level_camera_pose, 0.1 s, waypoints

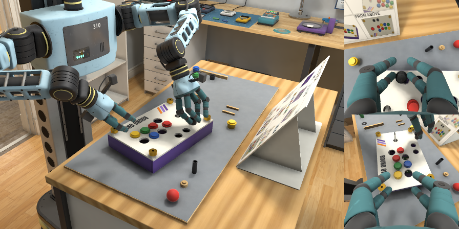R -128 530 843, 55 71 43, 61 0 -79, 44, tips 18 -30 131, 19 30 131, -19 30 131, -19 -30 131. L 97 555 911, 41 84 -35, -65 0 -76, 20, tips 19 18 131, 19 -18 131, -19 -20 131, -19 19 131. Base. Camera 679, 2 52 86, 100 -3 0
R468632461555571543561500421044t500500500i500500500m500500500r500500500 L524639478541584465435500424020t500500500i500500500m500500500r500500500 B500500500

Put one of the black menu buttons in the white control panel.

Rr500501499 L520640478539586466435499424021m500505499r500495498
